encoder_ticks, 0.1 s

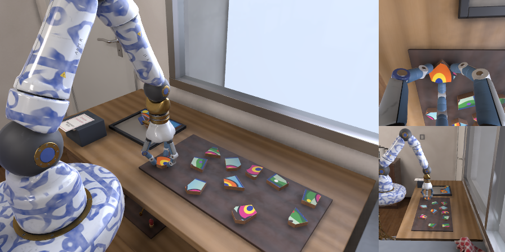R joints -10 30 -3 127 4 23 33, 418 41 25, 0 0 -100, 87 -50 0, 41, tips 0 -29 146, 25 14 146, -25 14 146. Torso joints 514. Base. Camera -54 -512 576, 64 58 -51, 67 -74 -2
1939,2385,2010,3494,2091,2311,2427,41,0,-29,146,25,14,146,-25,14,146,514,0,0,2048

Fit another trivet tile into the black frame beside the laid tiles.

1936,2360,2007,3494,2089,2336,2429,27,0,-25,145,21,12,145,-21,12,145,514,0,0,2048
